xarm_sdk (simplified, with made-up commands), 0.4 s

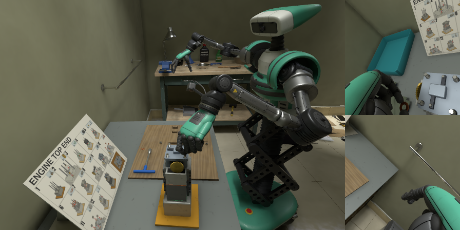R 507 -245 321, 0 1 -100, 98 17 1, 96, tips 15 -13 123, 23 104 125, 6 106 125, -10 40 66, -22 39 59. L 483 566 270, -2 0 -100, -75 -66 1, 5, tips 18 -32 107, 18 -60 108, 6 -45 62, -10 -42 56, -22 -42 51. Base. Camera 504 1062 646, 5 -89 -44, -100 -4 -4
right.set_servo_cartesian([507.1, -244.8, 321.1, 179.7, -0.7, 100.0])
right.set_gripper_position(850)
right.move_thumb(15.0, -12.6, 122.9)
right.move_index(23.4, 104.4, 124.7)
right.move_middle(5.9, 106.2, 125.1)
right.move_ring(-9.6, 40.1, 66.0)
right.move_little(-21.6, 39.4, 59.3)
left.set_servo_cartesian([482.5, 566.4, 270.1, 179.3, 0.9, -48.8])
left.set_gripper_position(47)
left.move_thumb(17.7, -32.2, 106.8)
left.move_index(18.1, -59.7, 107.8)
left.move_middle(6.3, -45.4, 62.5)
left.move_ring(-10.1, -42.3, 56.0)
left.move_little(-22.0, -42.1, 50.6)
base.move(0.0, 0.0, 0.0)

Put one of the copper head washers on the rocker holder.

right.set_servo_cartesian([507.5, -245.4, 320.9, 179.7, -0.7, 100.0])
right.move_thumb(15.1, -12.2, 123.1)
right.move_index(23.5, 105.8, 124.6)
right.move_ring(-9.6, 40.2, 66.0)
right.move_little(-20.8, 39.2, 58.6)
left.set_servo_cartesian([483.0, 565.7, 261.1, 179.1, 1.2, -48.5])
left.set_gripper_position(0)
left.move_thumb(18.4, -38.7, 103.2)
left.move_index(19.3, -53.7, 104.5)
left.move_middle(6.3, -45.0, 62.9)
left.move_ring(-10.6, -41.8, 56.7)
left.move_little(-21.7, -42.1, 50.5)
base.move(0.2, 0.0, 0.0)
